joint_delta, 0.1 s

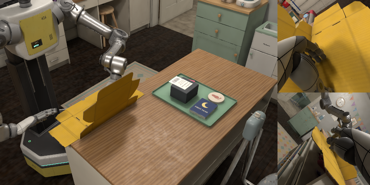R joints -2 59 1 106 124 -66 -91, 488 -358 848, 36 47 -80, -2 87 50, 40, tips 30 104 102, 29 155 105, 5 166 110, -20 157 105. L joints 57 30 -56 94 73 -62 -17, 636 -32 858, 1 -1 -100, -16 99 -1, 74, tips 11 -5 133, 25 -95 135, 7 -96 135, -12 -96 131. Torso joints 702. Base. Camera 1418 -856 1822, -45 64 -62, 82 57 -1

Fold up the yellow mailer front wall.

R420497524565509527503501t500500500i500500500m500499500 L489497498488502512486499t500499500i500500500m500499500r500499500 T498 B500500500
